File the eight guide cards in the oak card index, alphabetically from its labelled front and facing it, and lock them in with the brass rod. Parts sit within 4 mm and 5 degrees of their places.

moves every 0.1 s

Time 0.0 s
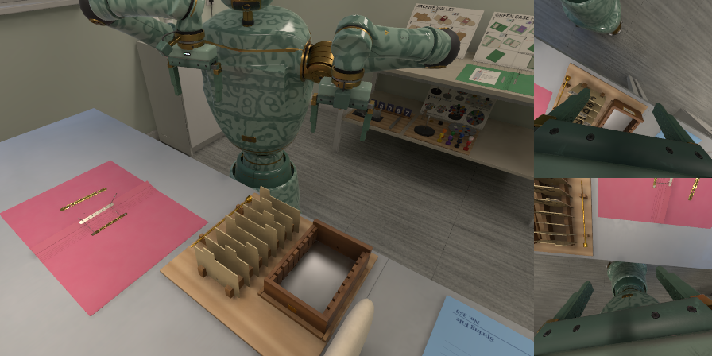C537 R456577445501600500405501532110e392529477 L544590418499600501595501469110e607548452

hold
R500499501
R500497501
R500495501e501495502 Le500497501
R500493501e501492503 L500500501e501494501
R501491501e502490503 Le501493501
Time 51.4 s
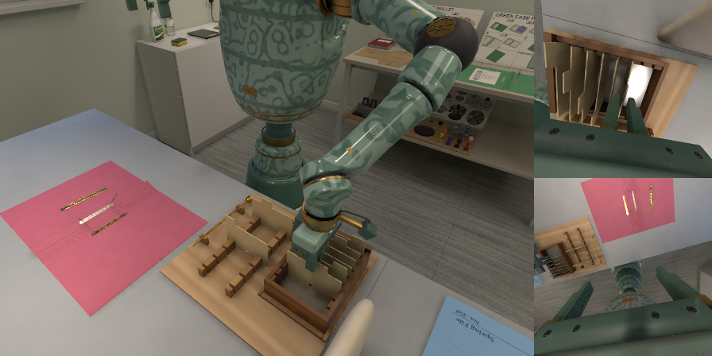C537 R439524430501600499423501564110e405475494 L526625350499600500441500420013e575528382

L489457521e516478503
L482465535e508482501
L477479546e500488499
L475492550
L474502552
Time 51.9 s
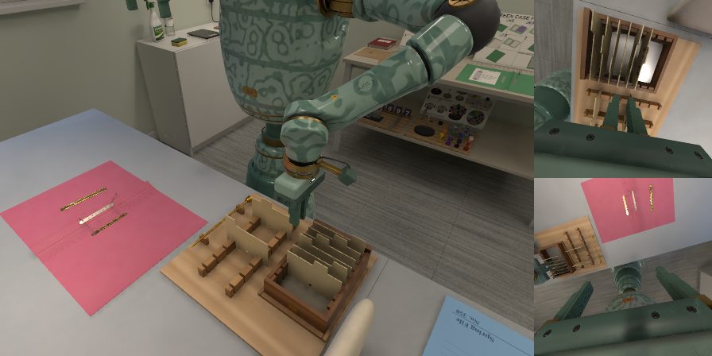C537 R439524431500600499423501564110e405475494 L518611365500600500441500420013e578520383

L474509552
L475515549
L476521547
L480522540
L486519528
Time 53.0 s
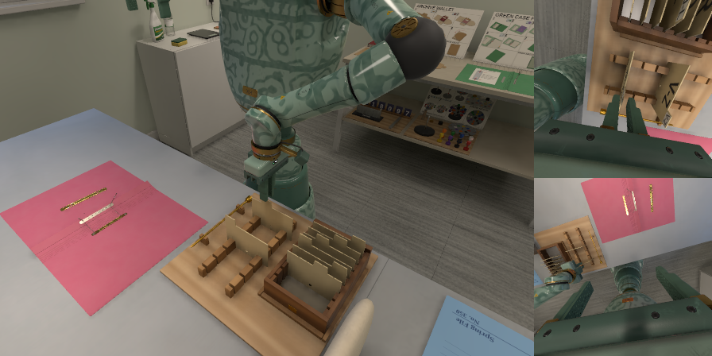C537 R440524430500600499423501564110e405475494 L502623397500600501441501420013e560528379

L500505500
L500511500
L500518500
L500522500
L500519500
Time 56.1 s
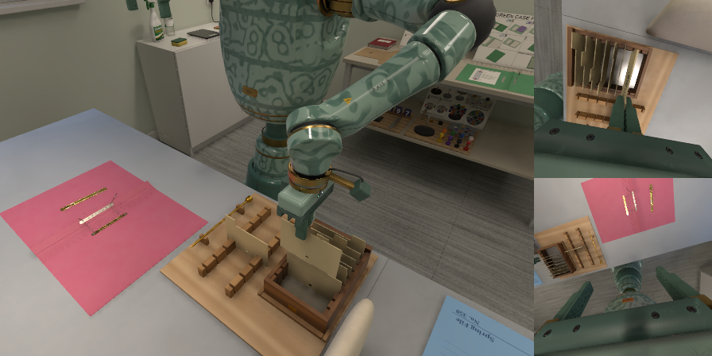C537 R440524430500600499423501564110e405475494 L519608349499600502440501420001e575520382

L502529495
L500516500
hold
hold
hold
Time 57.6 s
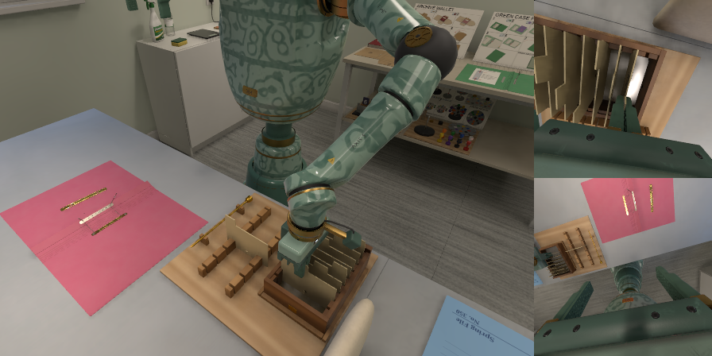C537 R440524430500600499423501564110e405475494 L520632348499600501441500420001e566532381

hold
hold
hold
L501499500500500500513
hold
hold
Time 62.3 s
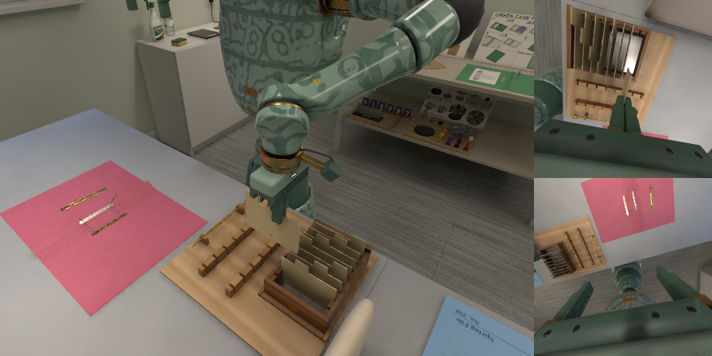C537 R440524430501600499423501564110e405475494 L509600353499600501440500420001e569516380

L532518465
L530529469
L525532473
L518528480
L511519487
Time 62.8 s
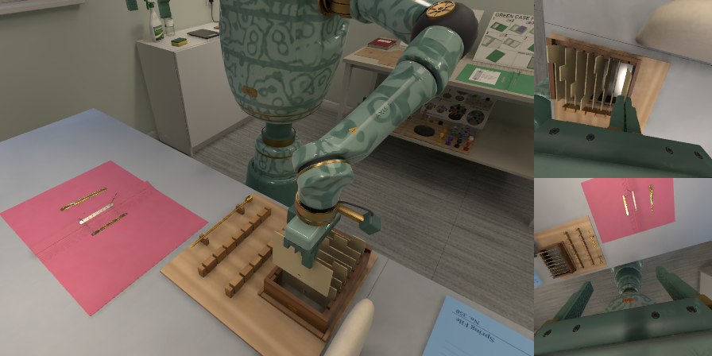C537 R440524430500600499423501564110e405475494 L522614339499600501440500420001e570523380

L506510494
hold
hold
hold
L500507500499500500500
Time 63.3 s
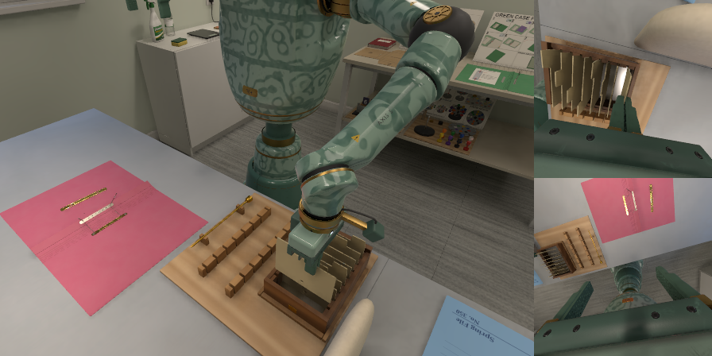C537 R440524430500600499423501564110e405475494 L523616338499600500441500420001e570525380

L501515500
L501517500
L500516500
L500519500
L500523501
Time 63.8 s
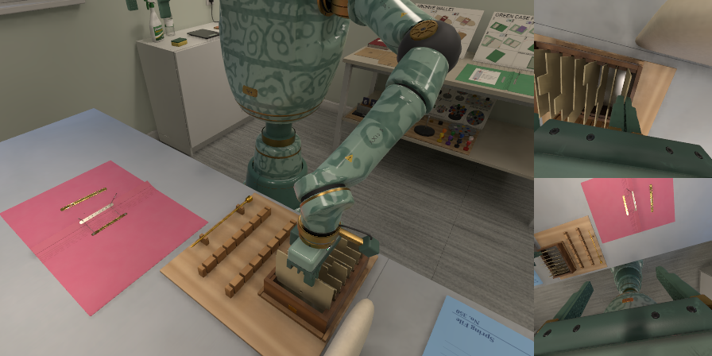C537 R440524431500600499423501564110e405475494 L523626338499600500441500420001e567530380

L500521501
L501516500
L500509500
L500503500
L500501500
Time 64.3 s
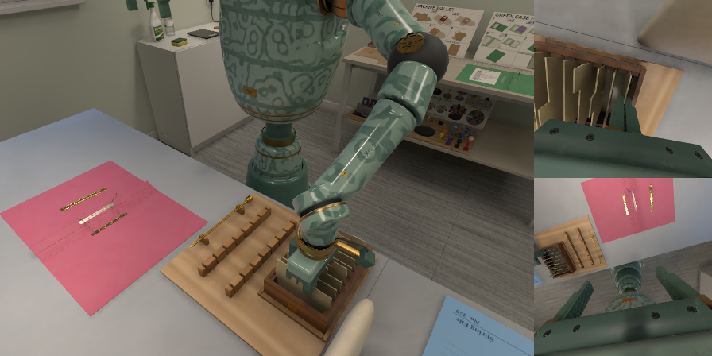C537 R440524431500600499423501564110e405475494 L523632338499600500441499420001e564534381

hold
hold
L500500501500500500513
hold
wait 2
L500497500
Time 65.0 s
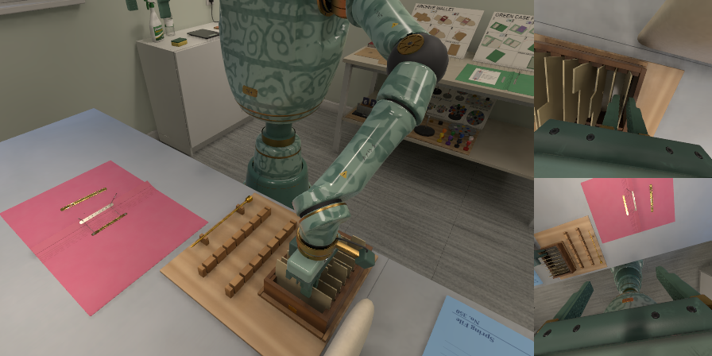C537 R439524430500600499423501564110e405475494 L523632338499600500441499420014e564534381

L500489500e502491498
L500479501e507484498
L497469508500498500500
L493464518500495501500
L488475531500490502500
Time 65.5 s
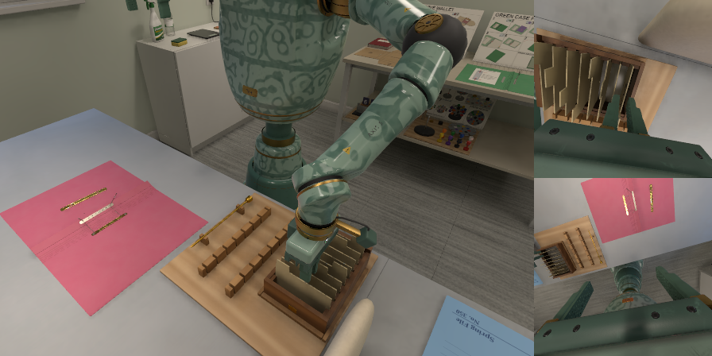C537 R439524430501600499423501564110e405475494 L521621342499600500443499418014e569526380

L484490541500485503500
L483499542500482503500
L484500539500481504500
L486499536500481504500e502495500
L487499533501481504504
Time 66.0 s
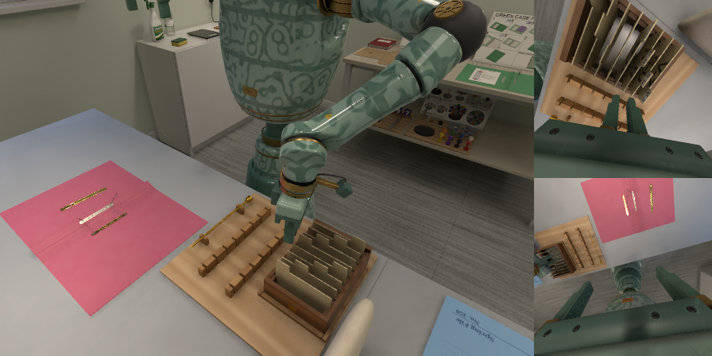C537 R439524430501600499423501564110e405475494 L514618360494600498468496405014e574522381

L487500531501481504500
L487501530500481503509
L488502530500481503500
L488502529500481504509
L488503529500481504500
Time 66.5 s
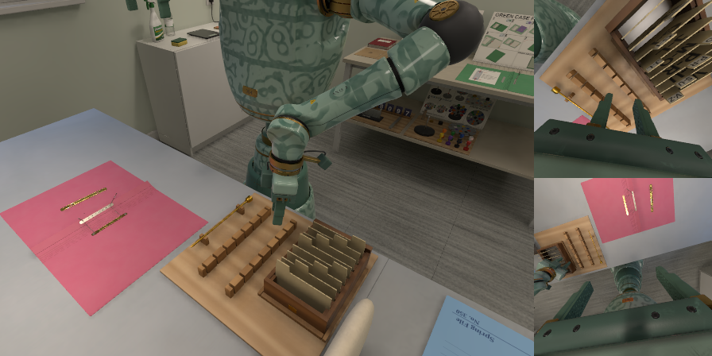C537 R439524430500600499423501564110e405475494 L507619377489599494506495400036e573523381

L488504528500481504504
L489506527500481504500
L489506527500481504500
L488508529500481503500
L488509529499481503500
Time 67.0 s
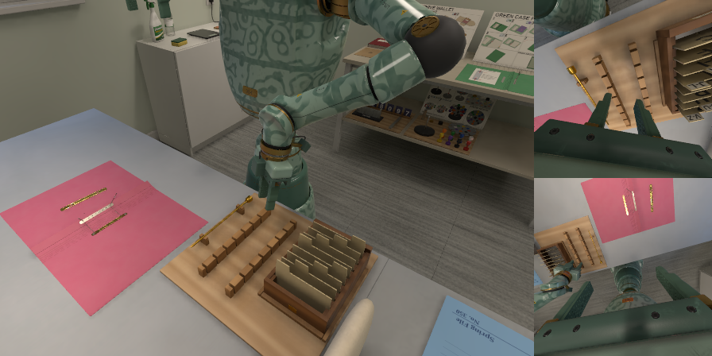C537 R440524430500600499423501564110e405475494 L500622392486598489540496409040e566529380

L488510530499481504500e479517500
L488511530500481504500e478518501
L488513532500481504500e475522503
L487514534500481504500
L486516538500482504500
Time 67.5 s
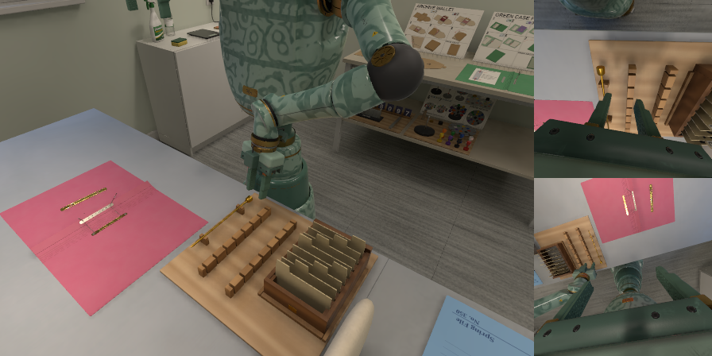C537 R440524430500600499423501564110e405475494 L494629408485597483569498428040e554540381

L486518538500484503500
L490521528500489502500
L495520514500494502500
L499513505
hold
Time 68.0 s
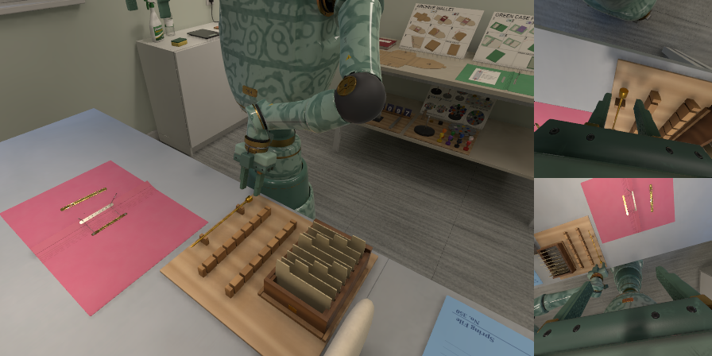C537 R439524430500600499423501564110e405475494 L489638420485597480581500441040e545552386

hold
hold
L499503499500500500496
L499508498500500500492e495501501
L499513498
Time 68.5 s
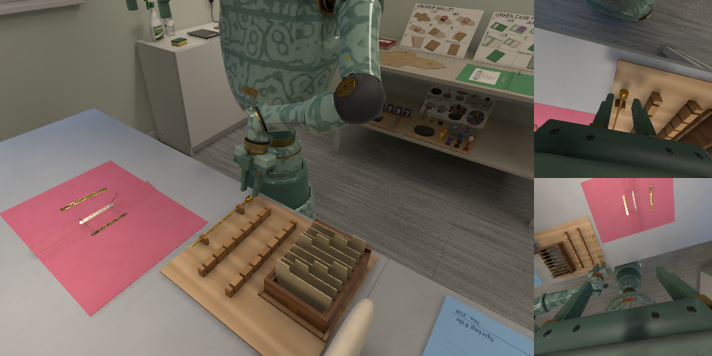C537 R440524431500600499423501564110e405475494 L489640419485597480581501441032e544553387

L499516498500500500496
L499515499
L499511500
L500506500
hold
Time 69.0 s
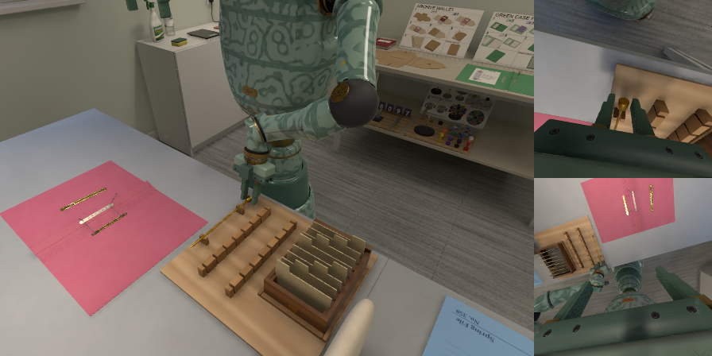C537 R439524430500600499423501564110e405475494 L488647419485597480581500441028e543556388

hold
L500499500499500500472
hold
hold
hold
L501498501
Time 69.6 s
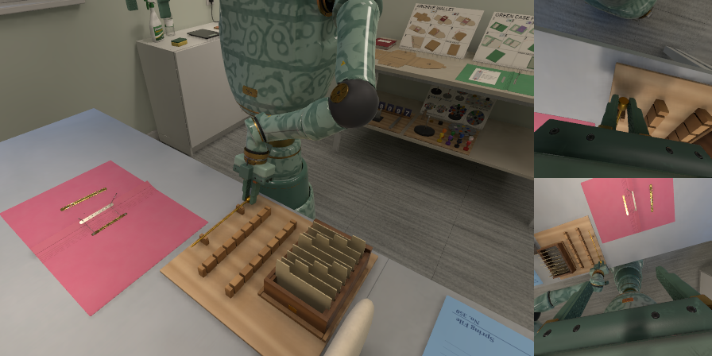C537 R439524431500600499423501564110e405475494 L489647419485597480581500441017e543556388

L501491501
L501484501
L502481503
L503483506
L503489504
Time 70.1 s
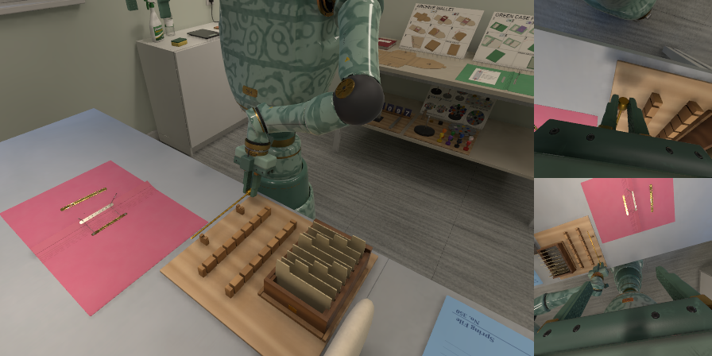C537 R440524430500600499423501564110e405475494 L489639420485597480581500441017e544553387

hold
hold
hold
hold
L509500504
L521500507e512500499
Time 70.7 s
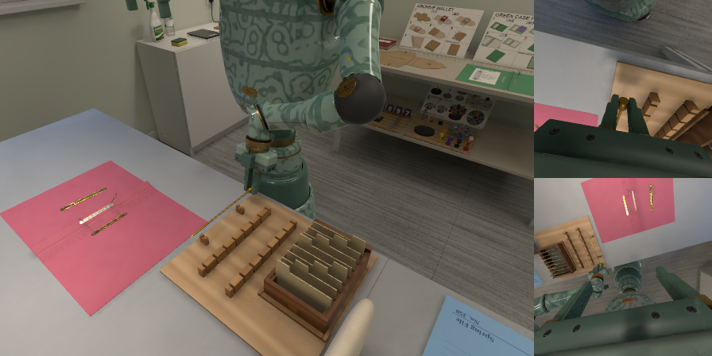C537 R439524430501600499423501564110e405475494 L491639421485597480581500441017e545553387

L535500510e523500499
L545500513e532502501
L551501516e544507506
L554502517e550508511
L554502517e552506514
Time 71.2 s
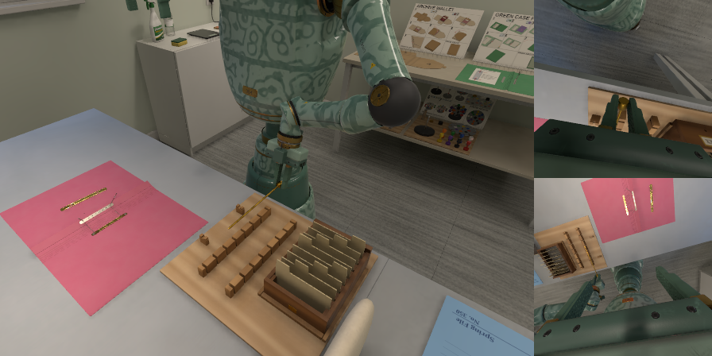C537 R440524430501600499423501564110e405475494 L514639428485597480581500441017e564555389

L554501517e552501516
L553501517e551497518
L553501516e548492519
L554501516e546488520
L553501515e540484518
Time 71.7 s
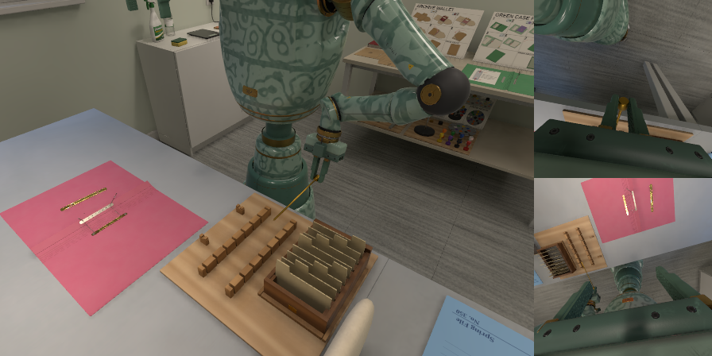C537 R440524431501600499423501564110e405475494 L542640436485597479581500441017e590552398

L554503511499500500500e537480517
L554505505
L553507494
L550509483
L545511474
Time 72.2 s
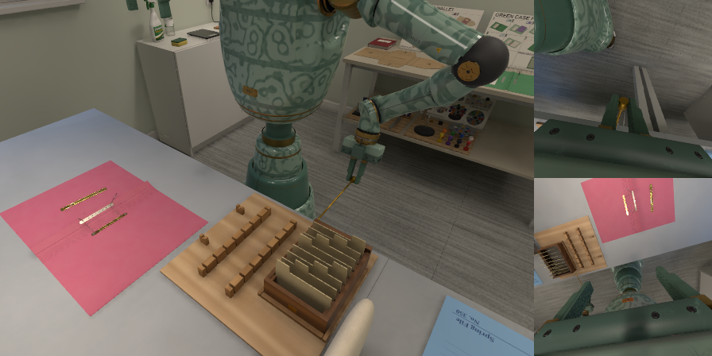C537 R440524431501600499423501564110e405475494 L570643436485596478581499441017e605539404

L538511469
L526509470
L515505476
L506502487
hold
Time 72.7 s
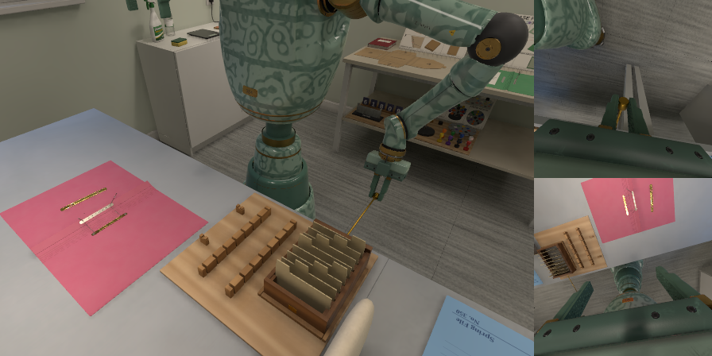C537 R440524430500600499423501564110e405475494 L583647423485596478581499441017e609531405

hold
L499499500
hold
hold
L499499499
